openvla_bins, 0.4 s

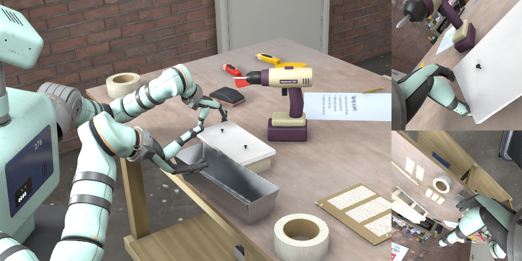R 9 33 1110, 89 -34 28, 9 76 64, 78, tips 13 -6 104, 18 85 105, 4 85 105. L 50 -9 1712, 7 88 46, -84 30 -45, 76, tips 13 5 104, 17 -84 105, 4 -83 106. Camera 823, -7 -89 -46

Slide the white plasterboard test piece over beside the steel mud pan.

128 128 128 128 128 128 249 128 128 128 128 128 128 128 128 128 143 142 99 128 124 126 238 128 128 128 128 129 129 128 128 128
